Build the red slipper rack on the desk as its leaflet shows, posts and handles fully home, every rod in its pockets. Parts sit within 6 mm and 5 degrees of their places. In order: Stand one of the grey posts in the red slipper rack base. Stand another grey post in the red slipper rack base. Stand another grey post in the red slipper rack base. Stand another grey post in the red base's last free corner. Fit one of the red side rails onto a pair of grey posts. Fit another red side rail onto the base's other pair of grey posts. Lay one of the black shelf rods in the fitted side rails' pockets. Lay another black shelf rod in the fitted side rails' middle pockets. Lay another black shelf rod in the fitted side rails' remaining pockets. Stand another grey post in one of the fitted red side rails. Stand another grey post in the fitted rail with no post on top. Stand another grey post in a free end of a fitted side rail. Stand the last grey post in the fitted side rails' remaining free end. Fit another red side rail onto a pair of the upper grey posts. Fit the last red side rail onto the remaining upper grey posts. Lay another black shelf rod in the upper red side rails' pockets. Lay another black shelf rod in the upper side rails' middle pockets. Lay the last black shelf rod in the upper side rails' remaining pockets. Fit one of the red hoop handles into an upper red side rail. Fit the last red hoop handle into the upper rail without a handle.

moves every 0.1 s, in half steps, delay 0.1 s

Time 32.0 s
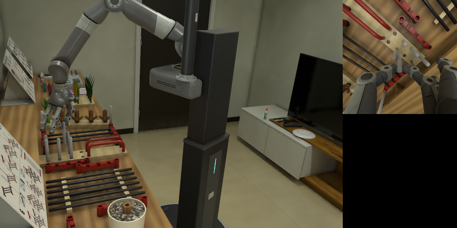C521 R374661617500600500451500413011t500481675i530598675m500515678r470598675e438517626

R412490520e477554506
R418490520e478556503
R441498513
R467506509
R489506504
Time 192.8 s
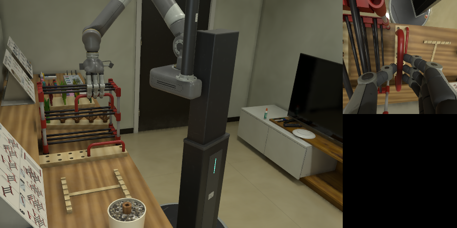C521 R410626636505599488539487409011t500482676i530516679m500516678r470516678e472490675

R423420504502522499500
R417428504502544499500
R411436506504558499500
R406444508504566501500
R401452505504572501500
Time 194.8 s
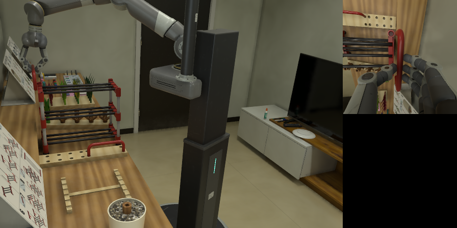C521 R337601641488599495409487461011t500482676i530516679m500516678r470516678e442513653

R523520512499502503500
R512524505
R504524501
R503526501
R501524502
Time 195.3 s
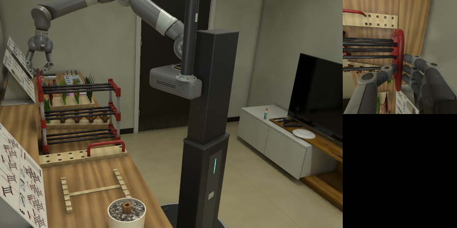C521 R341607643486599494409485462011t500482676i530516679m500516678r470516678e445509656

R498514501
hold
hold
hold
Rt500506498i500496499m500496499r500497499
R502504499t500499500i500499500m500499500r500499500
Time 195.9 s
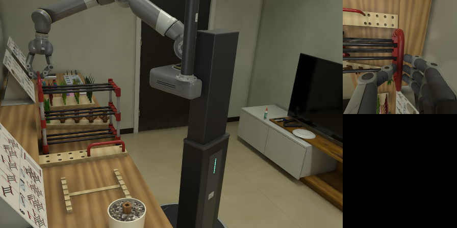C521 R341610643486599494409485462011t500482676i530516679m500516678r470516678e444510657

Rt500498500i500502500m500502500r500502500
Rt500498500i500503500m500503500r500503500
R500498500t500497500i500504500m500504500r500504500
R500488500t500494500i500507500m500507500r500507500
R502474499500496500500r500505500
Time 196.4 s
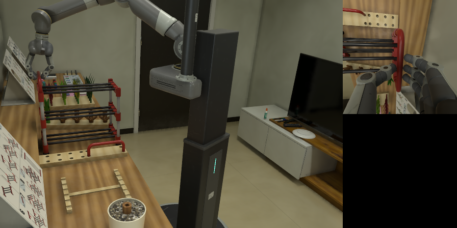C521 R341610643486599494409485462018t500478676i530519679m500520679r470520679e444510657

R508464499500494500500
R534466493499486498500e525468513
R565480485501476497500i500500499m500500499e540454521
R585504483501470497500e547450521
R592526480499466496500
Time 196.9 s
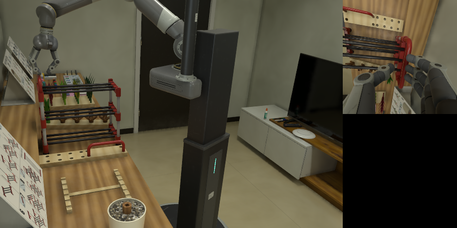C521 R351603641488599493415486450027t500474676i530524678m500524678r470524679e450503659

R592538479499464496500
R594540478499464496500
R596536477499462496500
R596536477497460497500
R594538480497458497500
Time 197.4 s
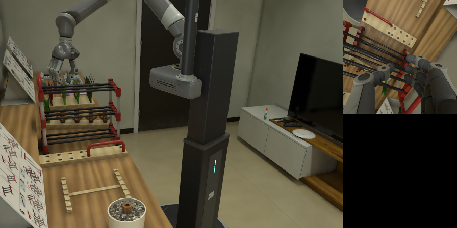C521 R377613635493599489437487423027t500474676i530524678m500524678r470524679e462493664

R592538480497458497500
R592540479496458499500
R590546479496458499500
R586554480496458499500
R580560482496460499500
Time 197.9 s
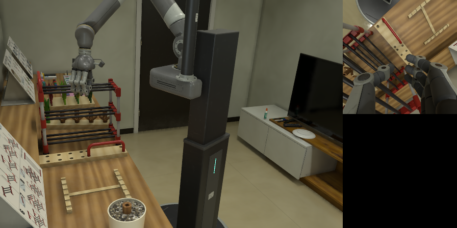C521 R402625629499599484473484405027t500474676i530524678m500524678r470524679e469489669

R574568482494460500500
R567576485494460500500
R559584487494462500500
R549590488494464500500
R539594491494466502500
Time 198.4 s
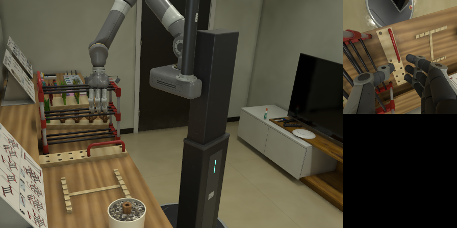C521 R421646625506598479510479403027t500474676i530524678m500524678r470524679e464497676

R530596495494468502500
R520596496494470502500
R512592498495474504500
R506572500497484503500
R503548501
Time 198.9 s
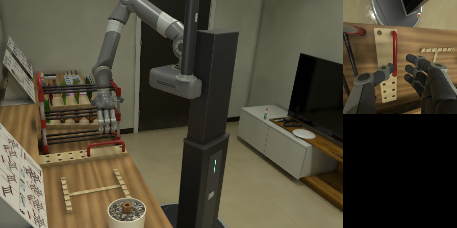C521 R427672623510597476536474411027t500474676i530524678m500524678r470524679e449517679

R500524500
R500506500500500500500
hold
hold
hold
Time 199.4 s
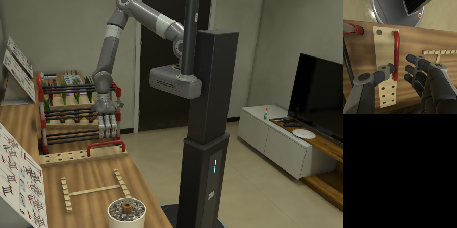C521 R427676623510596476538474411027t500474676i530524678m500524678r470524679e446522679

hold
R502512499
R502524499
R500536500
R498542501
R500538500
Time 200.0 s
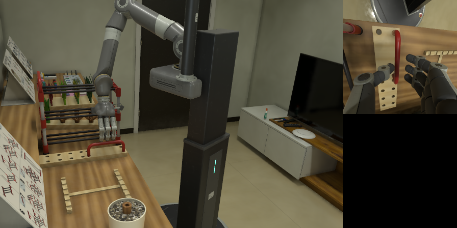C521 R428681623510596476538474411027t500474676i530524678m500524678r470524679e444526677

R503528501
R500514500
R500504500
hold
hold
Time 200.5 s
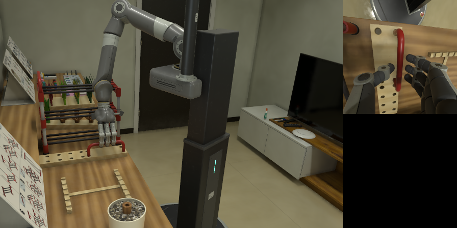C521 R428688623510596476537474411027t500474676i530524678m500524678r470524679e441531676

Rt500505499i500497500m500497500r500495499
Rt500506499i500496500m500496500r500494499
Rt500506500r500494500
Rt500505500i500496500m500496500r500495500
Rt500505500i500496500m500496500r500495500
Rt500505500i500496500m500496500r500495500
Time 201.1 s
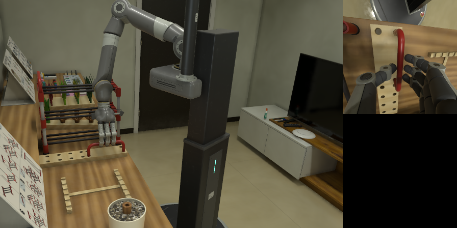C521 R428687623510596476538474411017t500480676i530520678m500520678r470518678e441531676

Rt500499500i500496500m500496500r500500499
Rt500501499i500500501m500501500r500499499
Rt500506498i500499500m500499500r500496499
Rt500511496i500497498m500497499r500494499
R500496500t500513495i500494497m500494498r500493498
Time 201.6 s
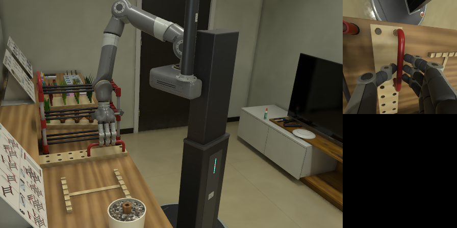C521 R428687623510596476538474411013t500481676i530517679m500517678r470516678e441531676

R500478500
R500454500r500492497
R501424502
R501404502
R499394504
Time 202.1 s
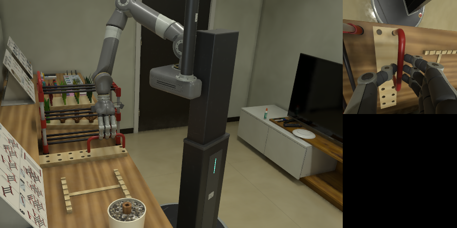C521 R427675623510597476537474411011t500482676i530517678m500517678r470516678e445523678

R501392508
R499392511
R501392515
R498392520
R497394524
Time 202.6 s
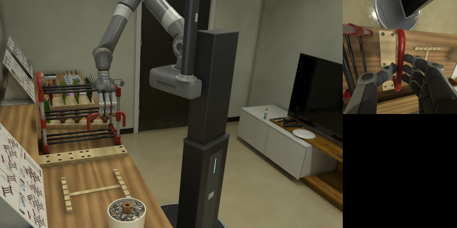C521 R428645626510597476538474411011t500482676i530517678m500517678r470516678e464502684

R497396528
R497398535
R496402546499504498500
R496406554502512499500
R496416558506536498500
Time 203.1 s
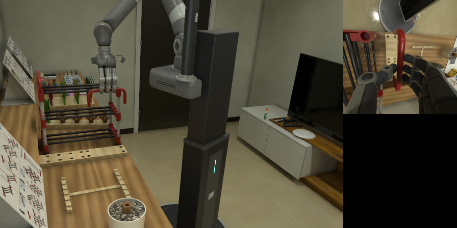C521 R427617636509597476535475410011t500482676i530517678m500517678r470516678e486488685

R496428560508562498500
R496442560508576499500
R497454562506578500500
R498464564504578501500
R496470566503576503500
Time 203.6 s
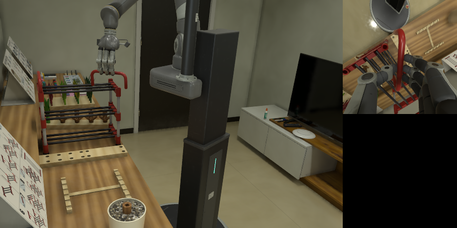C521 R426601653496598481476481405011t500482676i530517678m500517678r470516678e505474672

R496476571499576504500
R496484573497576505500
R496492577496574506500
R497502575494568506500
R498518551496550506500
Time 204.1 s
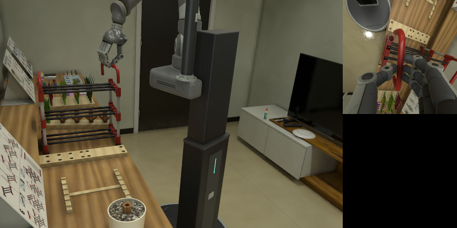C521 R424596673480597487420477445011t500482676i530517678m500517678r470516678e513469660

R501532523497530503500
R500524506
R500508500501504502500
hold
hold
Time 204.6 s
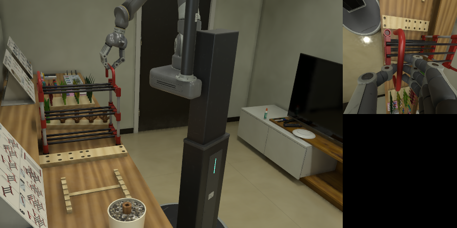C521 R424601678476596490411474463011t500482676i530517678m500517678r470516678e512470663

R512502505502498499500
R525508511503496501500
R526516510501496504500
R521520508
R511524503
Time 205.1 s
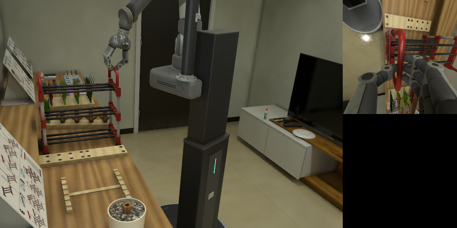C521 R428603680474596490412473461011t500482676i530517678m500517678r470516678e514469662

R503524501
R502524499
R502522499
R500514500
hold
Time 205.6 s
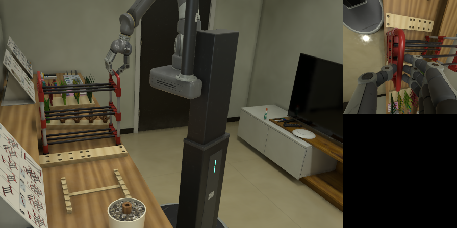C521 R429610680474596490412472461011t500482676i530517678m500517678r470516678e512471668

hold
hold
R501504502t500507498i500496499m500496499r500495499
Rt500502500i500499500m500499500r500499500
Rt500499500i500501500m500501500r500501500
R502502499t500498500i500502500m500502500r500502500
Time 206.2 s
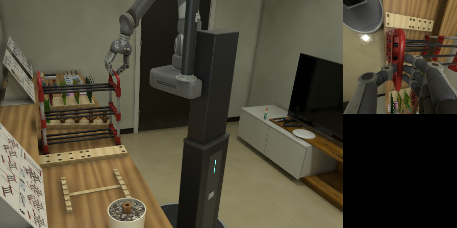C521 R429610681474596490412472461012t500482676i530518678m500517678r470516679e512471668

R502498499t500496500i500504500m500504500r500503500
R500490500t500494500i500505500m500505500r500506500
R500478500502500499500t500486500i500513500m500513500r500514500
R500466500503500497500t500480500i500520500m500520500r500519500
R497444499504500486500t500475500i500523500m500525500r500521500
